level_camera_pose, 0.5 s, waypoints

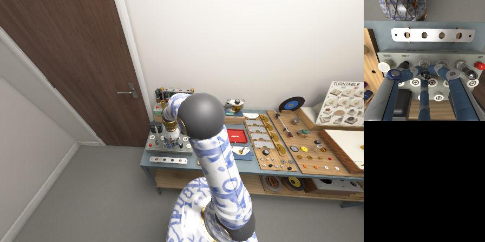R -56 646 399, 0 100 0, -84 0 54, 13, tips 0 -13 145, 13 8 146, -13 8 145. Base. Head 3 48. Camera 1613, 0 74 67, 100 0 0
R486662350500600500416500554013t500500500i500500500m500500500 B500500500 E500500

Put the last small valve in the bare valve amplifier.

R486662351500600500416500554021t500525483i468481472m533483474
